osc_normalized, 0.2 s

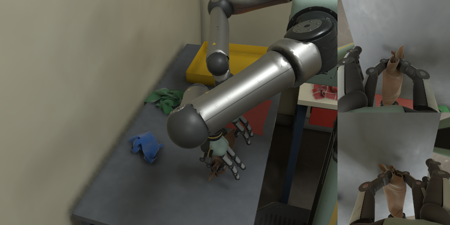R 301 37 86, -9 1 -100, -100 2 9, 2, tips 0 -12 144, 23 78 145, 0 8 146, -23 77 145. L 305 216 86, -8 0 -100, 100 -2 -8, 1, tips 0 14 144, 23 -77 145, 0 -5 147, -23 -88 141. Base. Camera 96 1051 998, 32 -72 -61, -93 -35 -7

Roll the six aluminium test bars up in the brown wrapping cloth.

[-0.105, 0.055, -0.001, -0.002, 0.018, 0.007, 1.00, 0.000, 0.000, 0.000, 0.000, 0.000, 0.000, 0.000, 0.000, 0.000, 0.000, 0.000, 0.000, -0.112, 0.056, -0.002, 0.000, 0.015, 0.011, 1.00, 0.000, 0.000, 0.000, 0.000, 0.000, 0.000, 0.000, 0.000, 0.000, 0.000, 0.000, 0.000, 0.000, 0.000, 0.000]
